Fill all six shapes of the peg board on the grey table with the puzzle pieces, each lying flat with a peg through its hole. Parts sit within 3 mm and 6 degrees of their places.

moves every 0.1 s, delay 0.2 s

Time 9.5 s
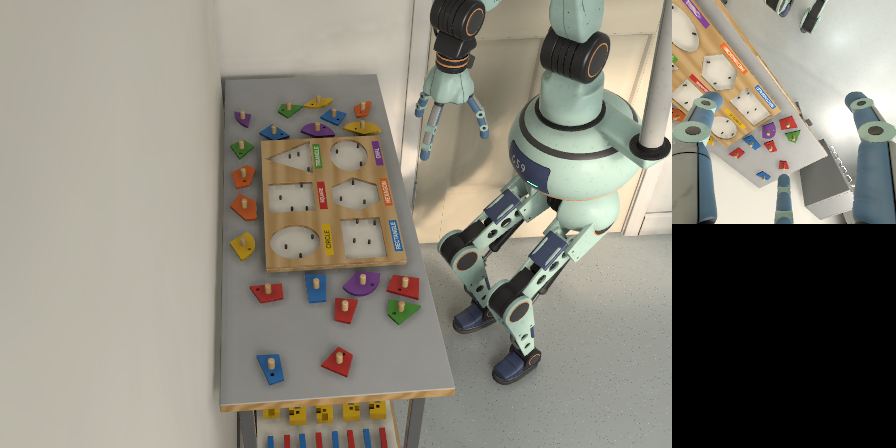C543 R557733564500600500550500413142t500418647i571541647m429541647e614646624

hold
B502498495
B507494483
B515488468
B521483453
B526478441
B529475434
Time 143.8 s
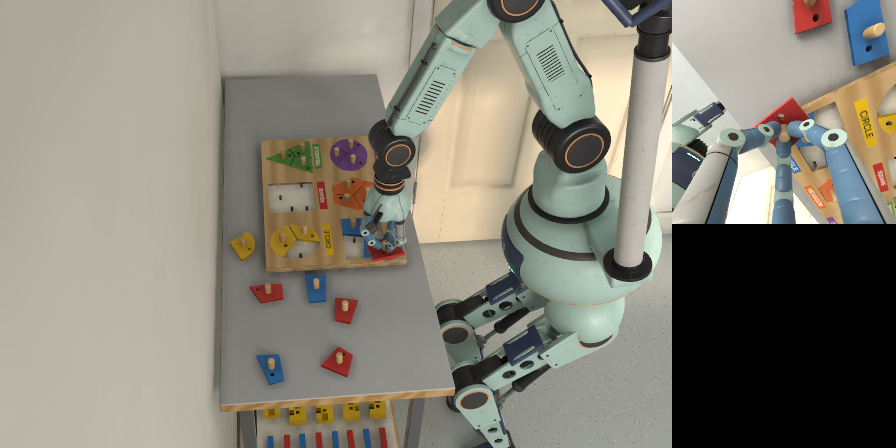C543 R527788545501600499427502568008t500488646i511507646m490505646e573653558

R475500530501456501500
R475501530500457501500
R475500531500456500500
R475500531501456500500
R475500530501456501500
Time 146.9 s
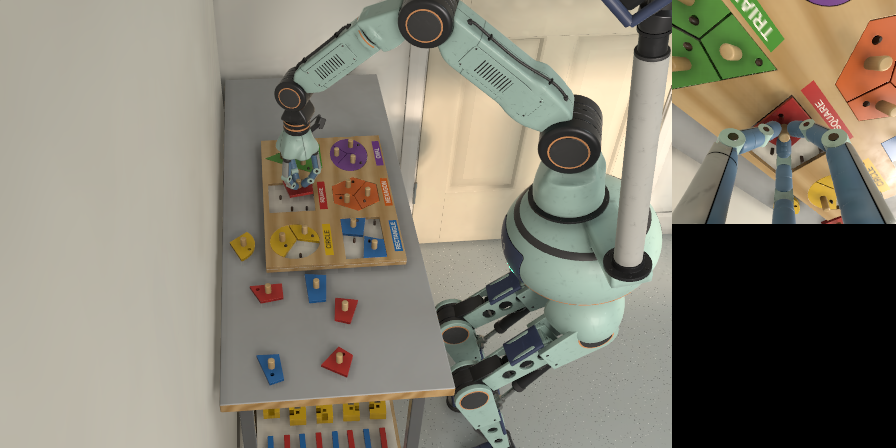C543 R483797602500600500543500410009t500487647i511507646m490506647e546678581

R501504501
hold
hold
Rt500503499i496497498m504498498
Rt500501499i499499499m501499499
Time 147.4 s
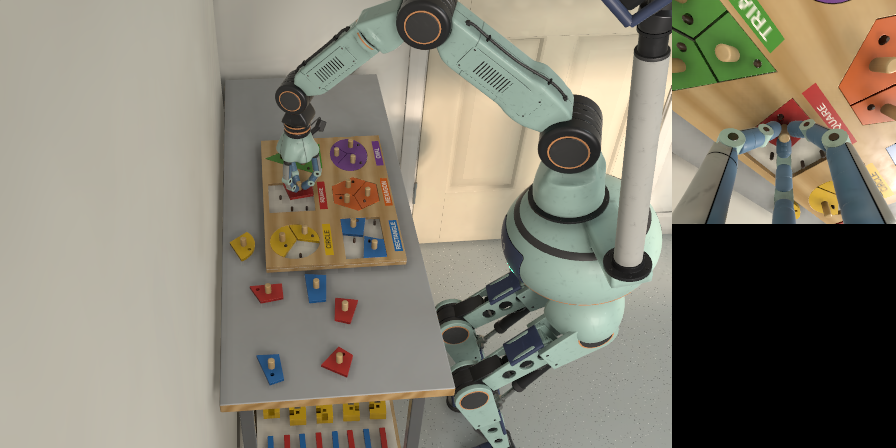C543 R483799602500600500543500410010t500487647i512507646m489506647e545679582

Rt500499500i501501500m499501500
Rt500497500i503502500m497502500
Rt500496500i504502500m496502500
Rm497502500
Rt500498500i501501500m497502500
Rt500499500
R499499500
R500495500
R500490500t500495500i504502500m496502500
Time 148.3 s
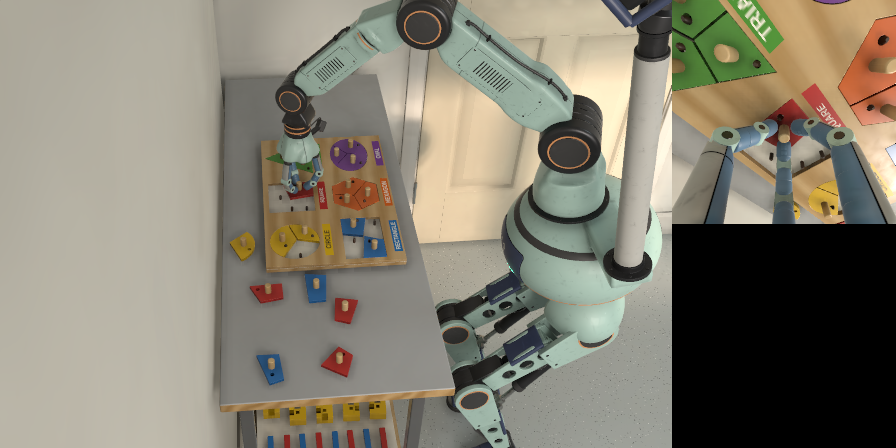C543 R483799602500600500543500410019t500483647i515509646m484509647e545679582

R500484500
R500480499500499500500m497502500
R502482494499498500500
R504487487500496500500
R509493473500491500500i501500500
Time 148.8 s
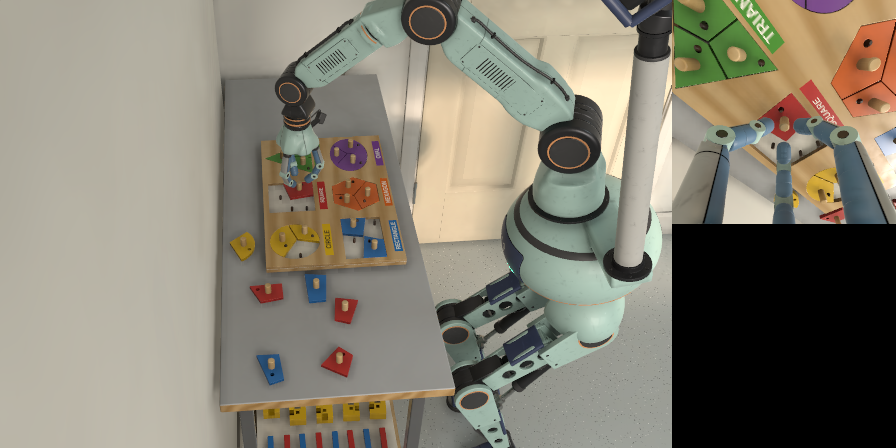C543 R483791602500600500544500410028t500478647i519511646m481511647e549674580

R513497460500487500500
R516500449500484500500
R519501441500482500500
R520500439500481499500
R520499438499480499500
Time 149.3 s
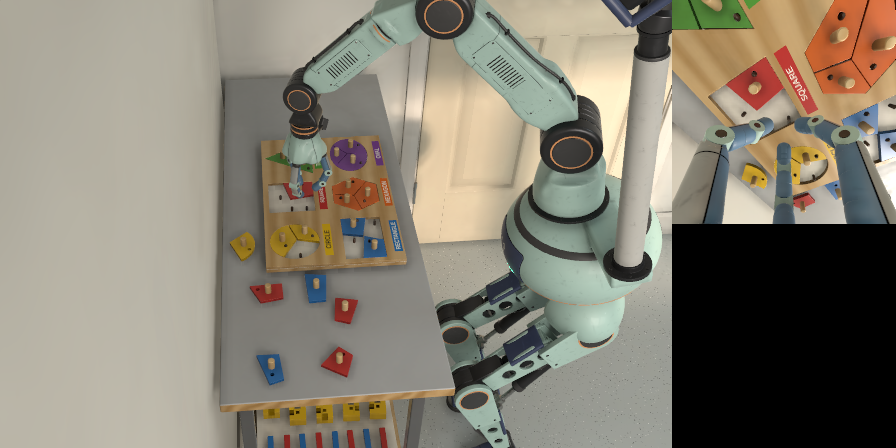C543 R490789578499600500565501424029t500478647i520511646m480511647e554667569

R520500438499480500500
R520500438499480500500
R519500438499480499500
R520500437499480499500
R520500438499481499500
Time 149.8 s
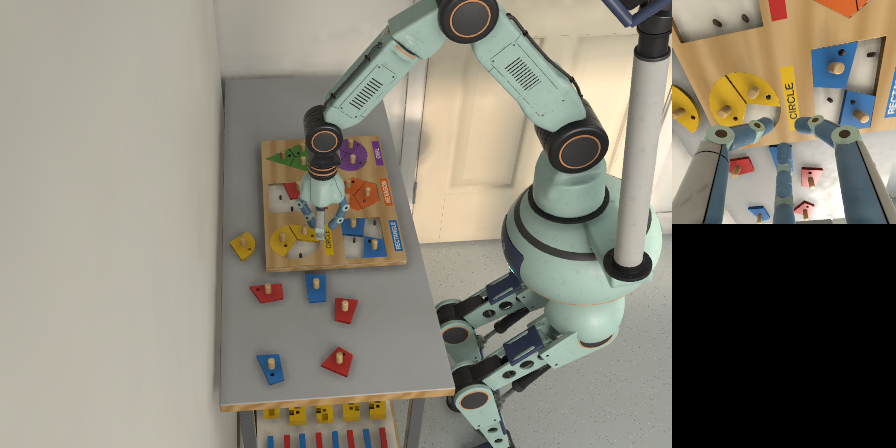C543 R500788544500600500589500454029t500478647i520511646m480511647e559663555

R520500439500481500500
R518500446499483500500
R515500456499486499500
R510500470499490499500
R505500481499494500500
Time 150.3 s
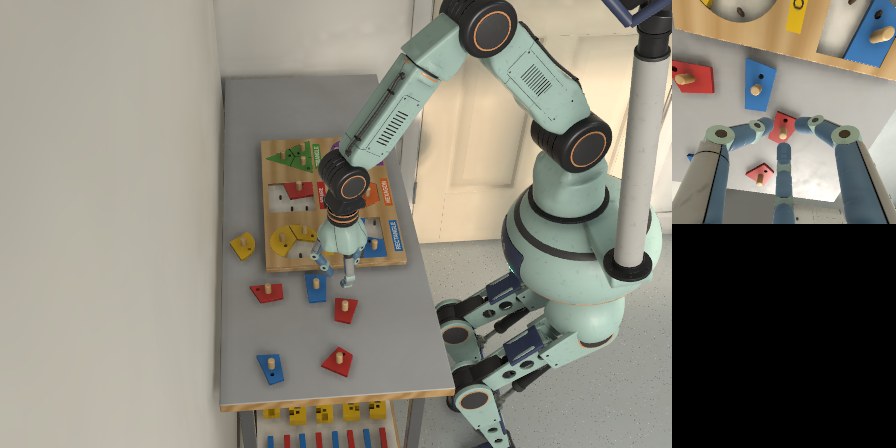C543 R509788515500600500599500483029t500478647i520511646m480511647e562663543

R502500491499497500500
hold
R500500500
hold
R500502501
